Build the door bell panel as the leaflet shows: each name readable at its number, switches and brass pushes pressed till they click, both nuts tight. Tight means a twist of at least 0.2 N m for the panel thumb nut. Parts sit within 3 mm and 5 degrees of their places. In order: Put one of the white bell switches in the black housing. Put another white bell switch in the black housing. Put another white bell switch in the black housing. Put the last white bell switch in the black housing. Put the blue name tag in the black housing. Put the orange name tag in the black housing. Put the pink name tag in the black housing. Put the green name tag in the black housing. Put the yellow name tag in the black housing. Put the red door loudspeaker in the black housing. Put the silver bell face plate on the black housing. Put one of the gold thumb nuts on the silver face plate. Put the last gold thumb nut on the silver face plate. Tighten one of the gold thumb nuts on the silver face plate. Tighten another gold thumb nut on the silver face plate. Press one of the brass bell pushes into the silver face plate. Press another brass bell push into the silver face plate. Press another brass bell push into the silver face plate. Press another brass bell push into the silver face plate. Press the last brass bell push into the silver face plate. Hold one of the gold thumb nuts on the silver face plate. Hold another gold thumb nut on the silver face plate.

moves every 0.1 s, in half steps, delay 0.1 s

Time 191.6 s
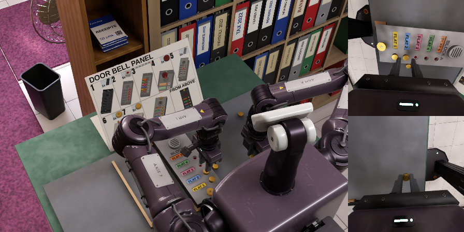C550 R562844488500600500550500414019e628747498 L524837474500600501450499586028e471740430

R398498488 L429486456500500500540e441484455
R399498490 L417496449500500500540
R405498491 L407498443498500500540
R411500491e409498500 L407498441498500500527
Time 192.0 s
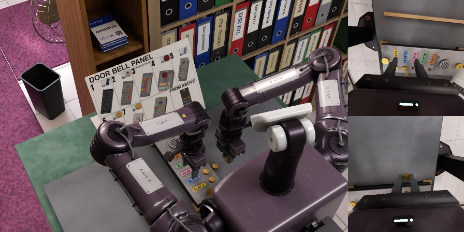C550 R542844486500600500550500414019e605747501 L509835465500600501450499586061e456737417

R424502492e418488494 L409500442
R438502493 L414500445500500500500
R459504494 L426500453
R479506497 L441498463
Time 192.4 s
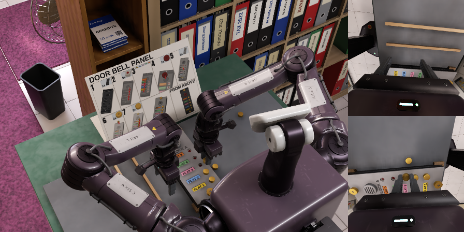C550 R525845485500600500550500414019e591746500 L487835452500600500449500586081e444737400

R492502500 L463498476e485496467
L480500484e494494483
L492500492
L500498498
